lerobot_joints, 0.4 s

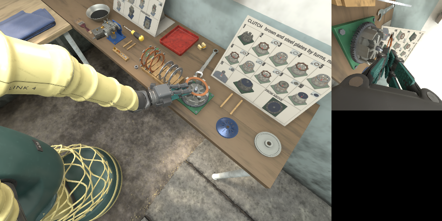R joints 147 -2 6 124 29 56 77, 812 -238 110, 92 -30 -25, 24 -7 97, 3. Torso joints 430. Base. Camera 507 -465 691, 27 33 -91, 74 -67 -2
{"j1.pos": 147.4, "j2.pos": -1.9, "j3.pos": 5.6, "j4.pos": 124.4, "j5.pos": 28.8, "j6.pos": 55.5, "j7.pos": 77.3, "grip.pos": 3, "t1.pos": 429.6, "forward.pos": 0.0, "left.pos": 0.0, "turn_left.pos": 0.0}

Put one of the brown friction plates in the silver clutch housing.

{"j1.pos": 145.6, "j2.pos": -1.5, "j3.pos": 5.7, "j4.pos": 124.4, "j5.pos": 27.8, "j6.pos": 57.8, "j7.pos": 78.4, "grip.pos": 0, "t1.pos": 429.6, "forward.pos": -0.1, "left.pos": 0.0, "turn_left.pos": 0.0}
